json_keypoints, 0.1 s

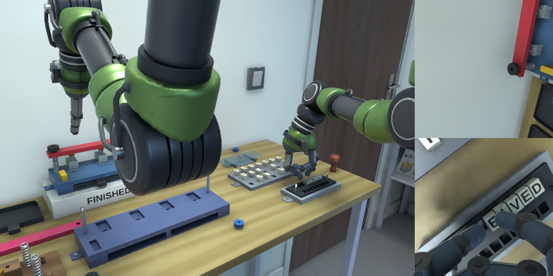R 409 -351 51, -5 -24 -97, -50 -84 23, 0, tips 0 -7 144, 12 19 147, -12 -22 98. L 636 221 302, 83 0 -55, -55 0 -83, 126, tips 0 75 145, 12 -74 147, -12 -74 147. Base. Camera -135 384 471, 77 -55 -34, -58 -82 2
{"right": {"points": [414.5, -321.7, 167.0, 413.9, -342.2, 48.4, 404.0, -358.9, 53.0], "thumb": [0.0, -7.0, 144.3], "index": [11.5, 19.1, 146.9], "middle": [-11.5, -21.6, 97.9]}, "left": {"points": [536.1, 221.0, 368.5, 596.0, 221.3, 241.4, 676.5, 220.9, 363.3], "thumb": [0.0, 75.2, 145.4], "index": [11.5, -74.1, 146.5], "middle": [-11.5, -74.1, 146.5]}, "base": [0.0, 0.0, 0.000]}

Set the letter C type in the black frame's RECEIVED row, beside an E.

{"right": {"points": [454.9, -304.5, 177.6, 457.1, -314.7, 57.6, 447.6, -332.1, 60.6], "thumb": [0.0, -7.2, 144.4], "index": [11.5, 21.2, 146.2], "middle": [-11.5, -21.8, 98.2]}, "left": {"points": [536.1, 221.1, 368.6, 595.9, 221.5, 241.5, 676.5, 221.1, 363.4]}}
